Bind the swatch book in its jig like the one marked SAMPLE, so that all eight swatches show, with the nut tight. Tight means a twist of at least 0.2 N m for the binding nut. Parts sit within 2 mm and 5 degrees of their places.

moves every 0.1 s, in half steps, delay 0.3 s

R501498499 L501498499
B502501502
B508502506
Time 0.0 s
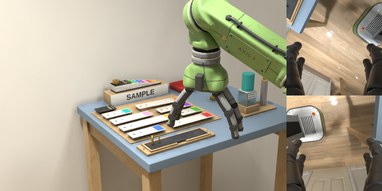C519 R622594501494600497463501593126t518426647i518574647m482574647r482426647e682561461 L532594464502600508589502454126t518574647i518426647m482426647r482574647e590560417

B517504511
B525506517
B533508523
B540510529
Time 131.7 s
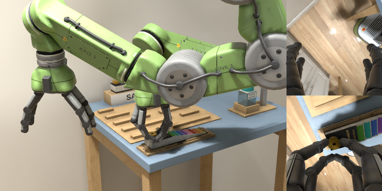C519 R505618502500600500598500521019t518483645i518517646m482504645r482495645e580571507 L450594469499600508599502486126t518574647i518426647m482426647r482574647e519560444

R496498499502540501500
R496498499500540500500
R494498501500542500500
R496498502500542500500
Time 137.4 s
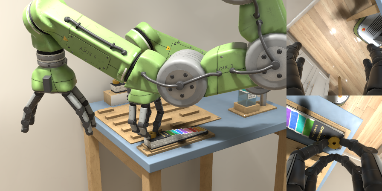C519 R500618509500600500441500419019t518483646i518518646m482504645r482495645e574579509 L450594469499600508599502486126t518574647i518426647m482426647r482574647e519560444

Ri498464480
Ri498464480
Ri498464480
Ri498464480
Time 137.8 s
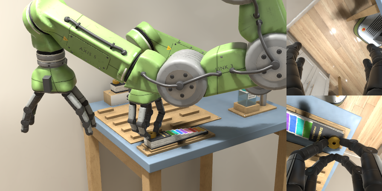C519 R501618509500600500436500423019t518483646i518517646m482504645r482495645e574579509 L450594470499600508599502486126t518574647i518426647m482426647r482574647e519560444

Ri498464480
R502500501502510501500i498464480
R502500504502520501500i498464480
R502500504500520500500i498464480
R503500502500516500500i498464480
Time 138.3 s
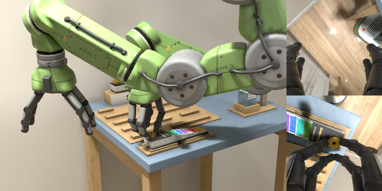C519 R501618509500600500435500424019t518483646i518517646m482504645r482495645e574579509 L450594470499600508599502486126t518574647i518426647m482426647r482574647e519560444

R502500501500510500500i498464480
R502500501500508500500i497464480
Ri497464480
Ri497464480
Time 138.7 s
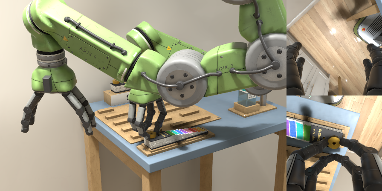C519 R501618510500600500427500432019t517482646i518518646m482504645r482495645e574580509 L450594469499600508599502486126t518574647i518426647m482426647r482574647e519560444

Ri497464480
Ri497464480
Rt501520491i498472487m500474484r500526484
Rt500507498i499490497m500490496r500510496
Rt500499500i500501500m500501500r500499500
Rt500499500
Rt500499499i500502499m500501499r500499499
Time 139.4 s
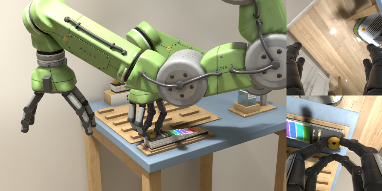C519 R501618510501600500426500433020t517482646i518518646m482504645r482495645e574580509 L450594469499600508599502486126t518574647i518426647m482426647r482574647e519560444

Rt500499500i500501500m500501500r500499500
Rt500495500i500505500m500507500r500493500
Rt501489501i500510501m500517501r500483501
Rt501491501i500508501m500518501r500483501
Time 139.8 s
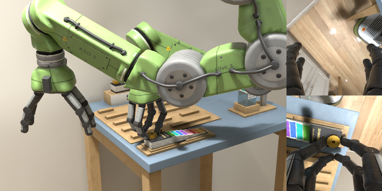C519 R501618510501600500425500434025t517479646i518520646m482507646r482492646e574580509 L449594470499600508599502486126t518574647i518426647m482426647r482574647e519560444

Rt501496500i500504500
Rt500502500i500499500m500507500r500494500
Rt500503500
R502494501i500499500
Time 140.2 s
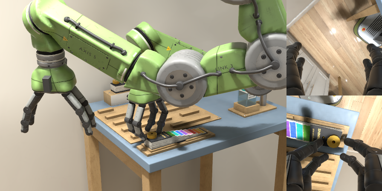C519 R501618510500600500425500434043t518470647i518528647m482522647r482477647e574580509 L450594469499600508599502486126t518574647i518426647m482426647r482574647e519560444

R502476501r500499500
R499454502500500503500
R491446506501500506500
R478446511505500511500
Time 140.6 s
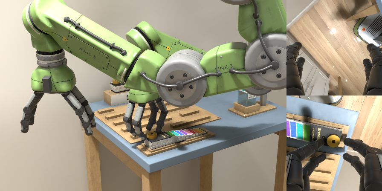C519 R501618510500600500425500434039t518473647i518527646m482526647r482474647e574580509 L450594470499600508599502486126t518574647i518426647m482426647r482574647e519560444

R458452522511500520500
R438456530514500529500
R430458534515500535500
R426456536516500536500
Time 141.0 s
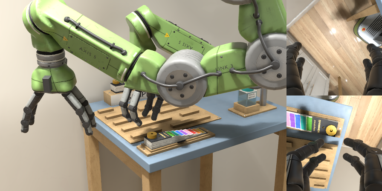C519 R497606512494600503425497434038t518473647i518527646m482527647r482473647e572575510 L450594469499600508599502486126t518574647i518426647m482426647r482574647e519560444

R426458536518500537500
R427458535516500536500
R438464530514500532500
R451470525511500527500
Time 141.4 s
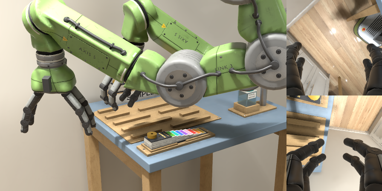C519 R481598519472595514427488433038t518473647i518527646m482527647r482473647e566576510 L449594470499600508599502486126t518574647i518426647m482426647r482574647e519560444

R474484513506500516500
R492492504
Re516482499
Re516482499
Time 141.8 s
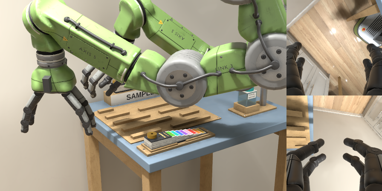C519 R467591526454586522430480431038t518473647i518527646m482527647r482473647e563576510 L450594469499600508599502486126t518574647i518426647m482426647r482574647e519560444

Re516482499
R503500500e516482499
hold
hold
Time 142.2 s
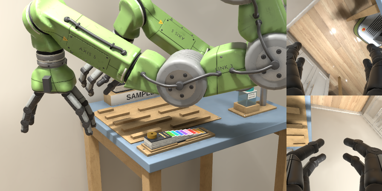C519 R467590526452585522430479431038t518473647i518527646m482527647r482473647e563577510 L450594469499600508599502486126t518574647i518426647m482426647r482574647e519560444

hold
hold
hold
hold
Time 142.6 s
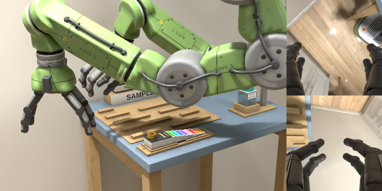C519 R467591526452585522430479431038t518473647i518527646m482527647r482473647e564575510 L450594470499600508599502486126t518574647i518426647m482426647r482574647e519560444

hold
hold
hold
hold
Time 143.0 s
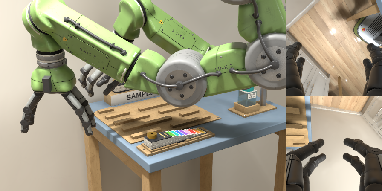C519 R467591526452585522430479431038t518473647i518527646m482527647r482473647e564576510 L450594469499600508599502486126t518574647i518426647m482426647r482574647e519560444

hold
hold
hold
hold
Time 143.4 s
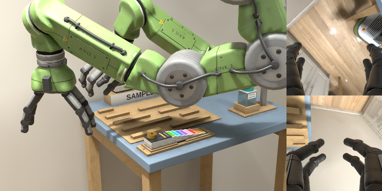C519 R467591526452585522430479431038t518473647i518527646m482527647r482473647e564576510 L450594470499600508599502486126t518574647i518426647m482426647r482574647e519560444

done
